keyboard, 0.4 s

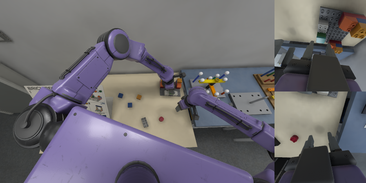R 293 677 203, 0 100 1, 96 0 27, 50. L 253 670 341, 46 88 -5, 10 0 99, 44. Base. Head 20 64. Camera 758, 0 90 43, 100 0 0

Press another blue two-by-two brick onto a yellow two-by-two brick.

R> a72 f5 w11 i3 q16 j2 L> a88 r4 w16 i2 e22 j6 z7
